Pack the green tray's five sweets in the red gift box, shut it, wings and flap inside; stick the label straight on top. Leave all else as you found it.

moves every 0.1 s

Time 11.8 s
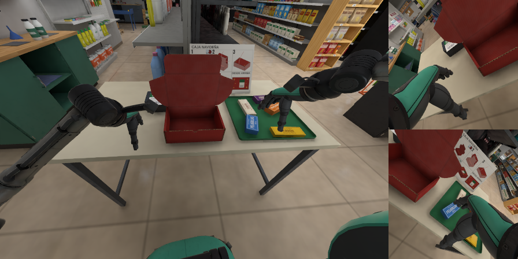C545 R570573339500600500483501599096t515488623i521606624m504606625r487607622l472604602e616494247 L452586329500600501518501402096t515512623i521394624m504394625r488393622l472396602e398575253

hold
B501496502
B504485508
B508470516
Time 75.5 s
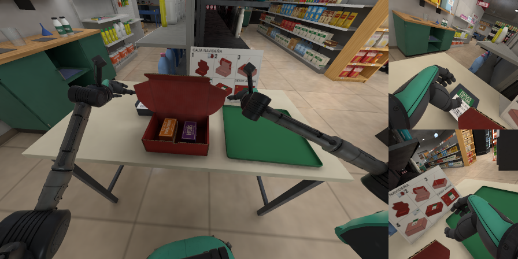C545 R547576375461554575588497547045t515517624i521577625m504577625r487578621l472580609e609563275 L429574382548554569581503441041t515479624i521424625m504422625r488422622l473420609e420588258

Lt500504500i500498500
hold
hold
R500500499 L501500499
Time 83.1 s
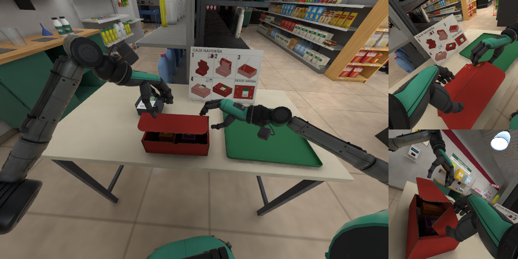C545 R517583342440578519436439547047t515521623i521585625m504580625r488580622l473582609e618563260 L476564339527596490456503410066t515494624i521412625m504412625r488412622l473413610e410569269

Ri500497500 L528503498499487512500
Ri500496500 L526506496501489509500
R501500501t500498500i500498500m500501500r500502500l500502500 L524511492502492507500
R507504515500502503500t500492501i500501500m500504500r500504500l501503500 L519519487504495503500
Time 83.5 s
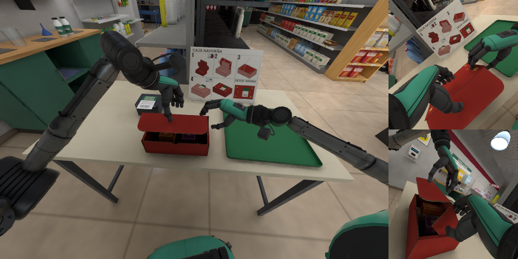C545 R517583342440578519436439547047t515520623i521585625m504580625r488581622l473583609e618563261 L487567337515599494471498404066t515494624i521412625m504412625r488412622l473413610e417567274

R514508530499504506500t500494501i500499500m500501500r500501500l500502500 L515523484506498500500i500501500
R512509528493505504500t500490501i500504500m500505500r500505500l500505500 L509519488505499498500
R505506518487506501500t500496501i500501501m500501501r500501500l500501500 L503509496503500498500t500499500r500502500l499498499
R502505512483507499500t500492500i500505500m500506500r500505500l500504500 L500503500503500499500m500501500r500501500l499497499
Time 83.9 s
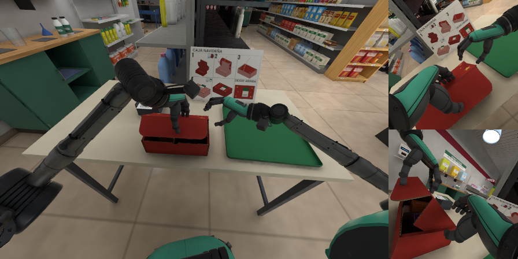C545 R521586352438576516443441557060t515511624i521587625m504584625r487585622l473588609e614567264 L491574333516599501474505404067t515495624i521413625m504412625r488412622l473414610e416572270

R503506511482507498500t500497500i500501500m500501500r500501500l500501500 L499502500503500499500r500501500l499498499
R503506511482506498500t500494500i500504500m500505500r500505500l500502500 L500503500503500499500t500494500i500502500m500501500r500505500l499502499
R502506511482506499500t500498500i500501500m500502500r500502500l500501500 L500503501503500499500t500492500i500504500m500502500
R502506511482507499500t500495500i500503500m500505500r500505500l500504499 L500502501503500499500
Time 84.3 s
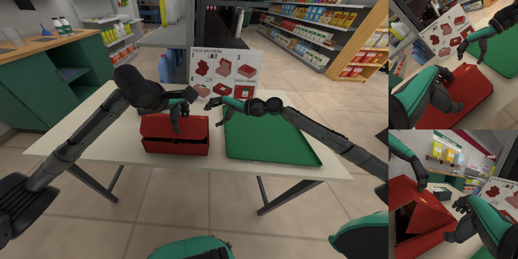C545 R522589356440580500448461576069t515506624i521590626m504588625r487589622l473590609e612564270 L491574333517598506474510404064t515493624i521414625m504413625r488417622l473417610e414574269

R502506511482507498500t500497500i500500499m500502500r500502500l500503499 L499502500503499499500t500492500i500504500m500503500r500503500l500501499
R502506511482506498500t500495500i500503500m500504500r500505500l500504498 L499503500503499499500i500504500r500503500l500502500
R502506511482506498500t500498500i500501500m500502500r500501500l500502499 L500503501503500499500
R502507511482506499500t500496500i500504500m500505500r500504500l500504498 L499503501503500499500t500497500i500502500r499500500l500499500
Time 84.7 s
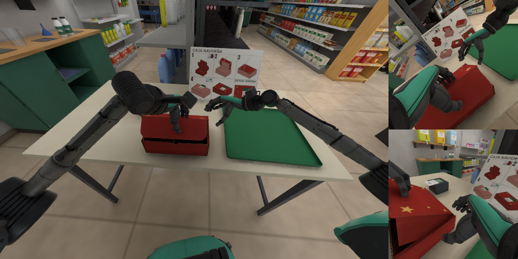C545 R523592360441579484455484588076t515502624i521593625m504592625r487593622l473592608e608564276 L491575334519598511475515404058t515489624i521416625m504416625r488420622l472418609e413575267

R502509510483506499500 L499503501503499499500t500499500i499500500r500497500l500497500
R499520502489504499500e494501506 L499503502504499499500t500502500i500499500m500499500r500495500l501497500
R496531493496502499500 L500504503504499499500t500501500m500501500l500497500
R497525492 L500505504505500499500m500501500r500498500
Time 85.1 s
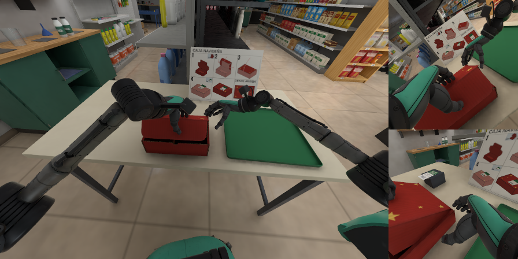C545 R523601361441576474460500592082t515499624i521595625m504596625r487595622l473593608e606565279 L491576335520597516476521405060t516491624i521416625m504416625r487416622l473415609e412577265

R498510497 L499506506505500499500i500501500r500501500
L499507507505499499500t500494500i500503500r500506500l500505500
L499507507504499499500t500490500i500504500m500501500
L500507507503500499500
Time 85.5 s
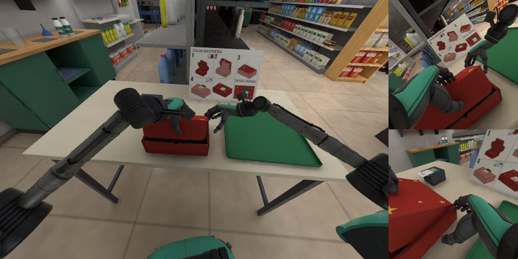C545 R522603360441577474460500592082t515499624i521595625m504596625r487595622l473593608e605566278 L491578337521595522477527406058t516491624i521418625m504417625r487420622l473418609e411579263

L500508508503500500500t499492500
L500508508503500500500
L500508508
hold
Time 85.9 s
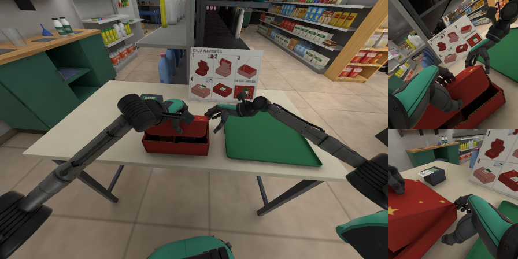C545 R522603360441577475460500592082t515499624i521595625m504596625r487595622l473593608e605566279 L491581340521594525477530407054t516488624i521419625m504417625r487421622l473419609e411580262

L500503503501500500500
L500502502
Lt499496500
L499502502t499497500i500499500
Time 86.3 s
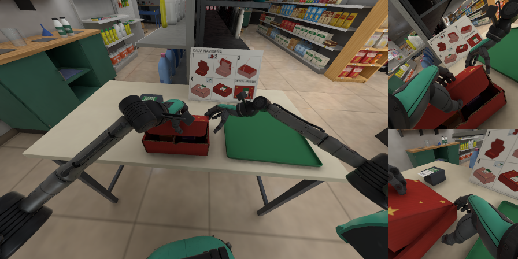C545 R522603360441577475460500592082t515499624i521595625m504596625r487595622l473593608e605566279 L491581340522594526477531408055t516488625i521419625m504417625r487421622l473419609e411580262

L499507500504500500500m500499500
L500512497508500500500t499498500
R500500500 L499515494509500500500t499497500
L499514492510500500500t499493500i500502500m500501500e490508481
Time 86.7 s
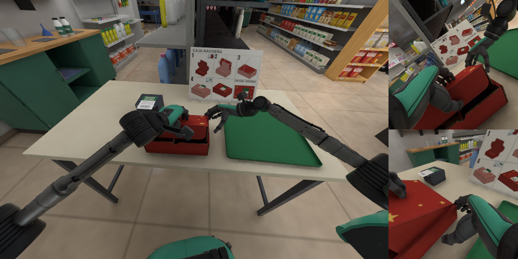C545 R522603360441577474460500592082t515499624i521595625m504596625r487595622l473593608e605566278 L491585338522591536477540411057t516489625i521417625m504416625r487421622l473419609e409583257

L500513490508501501500r500501500e491507483
L500510489505501502500i500505500m500503500l500501500e494506487
L502507487500501502500
L504504487494501503500t499495500i500505500r500501500
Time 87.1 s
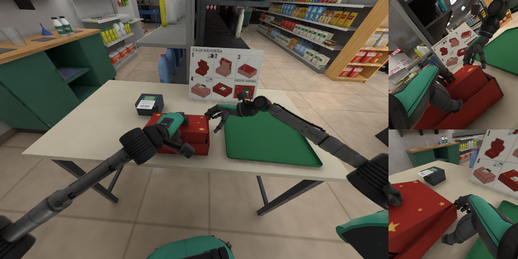C545 R522603360441577474460500592082t515499624i521595625m504596625r487595622l473593608e606566278 L491588333520589540476544414053t515486625i521418625m504417625r487421622l473420609e407585251

L504504489490501506500t500499500i500501500m500501500
L503506492488502508500t501504500i500497500m500498500r500498500l500499500
L502510494489502507500t501505500m500498500
L501513496492501506500
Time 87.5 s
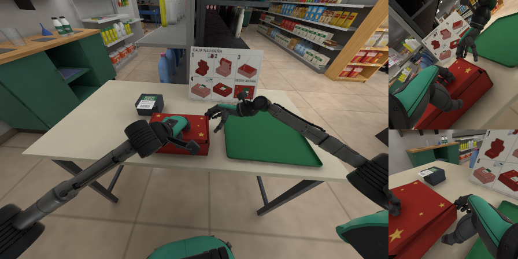C545 R522603360441577474460500592082t515499624i521595625m504596625r487595622l473593608e606566278 L492591330512596526470528409058t516488625i521416625m503413625r487420622l473419609e409583256

L500515497499500504500
R500498500 L500515498504500502500
R502489502 L500511498m500503500
R504477503 L500503499i500501500
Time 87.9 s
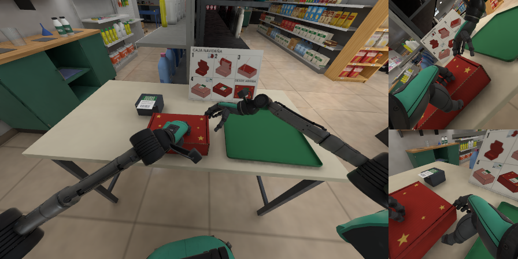C545 R523600360441577475460500592082t515499624i521595625m504596625r487595622l473593608e606565279 L492596329509595529469530410060t516489625i521415625m503412625r487419622l473419609e409585254

R509473499504503498500 L499490498500500501500
R513476493509507496500 L498475497t499500500i500502500m501503500r500498500l500496500
R517478488512509495500 L491466500500503500500e492485510
R518479484513509495500 L481469505499506500500t499494499i500503500m500501500r500500499l500499500
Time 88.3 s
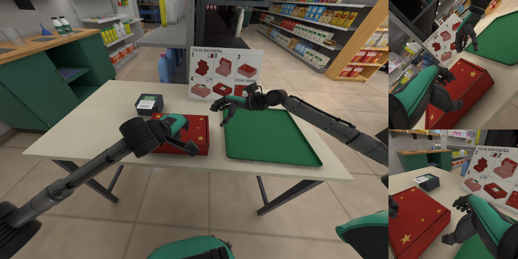C545 R529590358444582492470489595082t515499624i521595625m504596625r487595622l473593608e613558273 L489586329509595529466530411057t515489625i521417625m504415625r487418622l472415609e408582257

R518479484513509494500 L468476513498510501500t500499500i500502500m500502500r500501500
R517480484513509494500 L460480519497512501500t500498500i500502500r500503500l500503500
R517481485513509494500 L456481521497513501500t500488499i500507500m500505500l500502500
R516482485513508495500 L458481520498513500500t500498500i500503500
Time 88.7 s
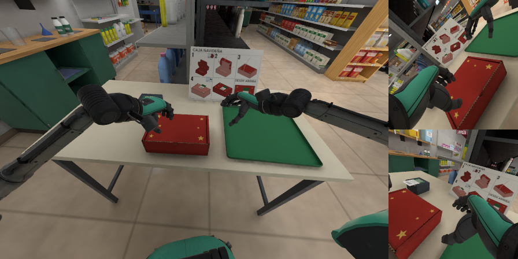C545 R537581352452586516481472594082t515499624i521595625m504596625r487595622l473593608e623544261 L473577336511597523450525417045t515481624i521422626m504419625r487421622l473419609e397572255

R511488490509505497500 L473487513499508500500t500494500i500504500m500503500
R504495496 L490495505500503500500t500505500i500499500m500502500
Li500499500
hold
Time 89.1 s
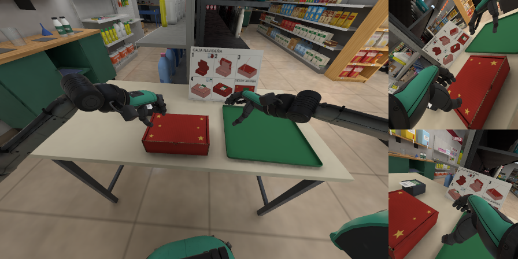C545 R539579351454586522483467593082t515499624i521595625m504596625r487595622l473593608e625538257 L468575338512597522446525420046t515483624i521422625m504421625r487421622l473419609e394569254

Lt500502500
hold
hold
L500500499
hold
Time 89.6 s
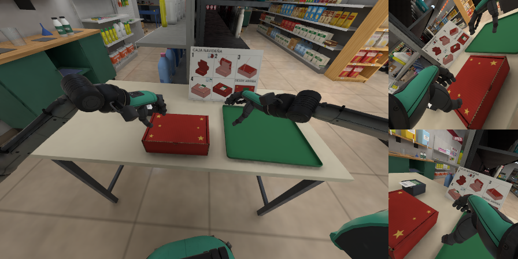C545 R539579351454586522483467593082t515499624i521595625m504596625r487595622l473593608e625538257 L468575338512597522446525420048t515485624i521422625m504421625r487421622l473419609e394569254

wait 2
Lt500503501i499496501m500504499r500501500
Lt500510501i498487501m500517490r500512496l501505500
Lt500520500i496482500m501531471r501530480l503523493
Lt500523498i495478497m502528460r502536460l506541474
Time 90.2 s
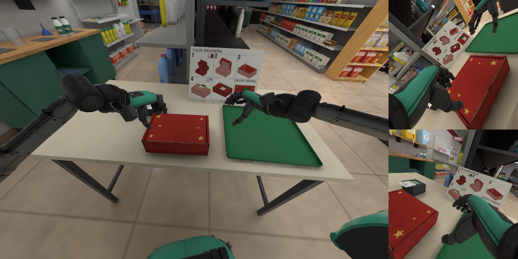C545 R539579351454586522483467593082t515499624i521595625m504596625r487595622l473593608e625538257 L468575338512597522446525420054t515494625i519410627m504440614r487435616l474427609e394569254

Lt500518498i496484497m502517461r503525451l505535458
Lt500510498l502518461
Ll501502476
Lm500500497r500500495l500500490
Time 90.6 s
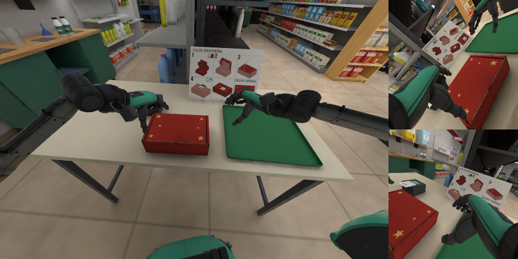C545 R539579351454586522483467593082t515499624i521595625m504596625r487595622l473593608e625538257 L468575338512597522446525420071t515512623i515394624m506456576r490460568l478461564e394569254

Ll501500496
hold
Rt500502500i500497500m500499500r500499500l499501500 Lt500495501i500505501
R495499500500496497500t500503500r500497500 L495500505503496498500t500488502i500512502
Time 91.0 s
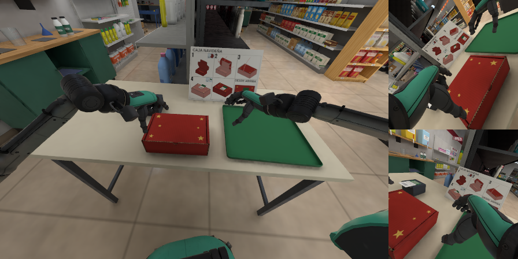C545 R539579351454586521482468593080t515499624i521594625m504595625r487595622l473593608e625538257 L468575339513597523446526420068t515510623i515397624m506456575r490460566l479461560e394569254

R487497500501490493500t501508501i500495501m500497500r500494500l499498501 L487501512508491496500t500484501i500517501
R482496500502486491500t500503500i500496500m500497500r500498500 L481502515510488494500t500486500i500514500
R481495499503485490500t500505500i500495500m500495500r500495500l500497501 L480503516511488494500t500490500i500512500
R481495499503485490500i500496500m500495500r500495500l500496501 L481503517512488494500t500489500i500512500
